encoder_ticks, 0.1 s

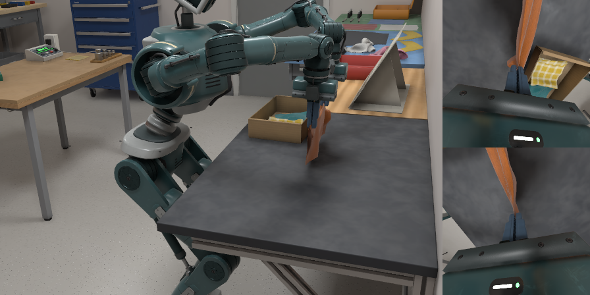R joints 113 33 -106 100 -69 85 152, 444 -124 911, -4 0 -100, 100 1 -4, 2. L joints 112 26 -104 97 111 -85 -23, 441 79 912, -4 0 -100, -100 0 4, 2. Torso joints 267. Base. Camera 690 -1390 1358, -35 86 -37, 93 36 -4
3333,2425,845,3184,1260,3020,3783,2,3320,2346,868,3152,3315,1081,1786,2,267,0,0,2048

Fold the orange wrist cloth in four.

3301,2403,835,3144,1260,3020,3762,4,3284,2339,860,3115,3314,1079,1750,5,267,0,0,2048
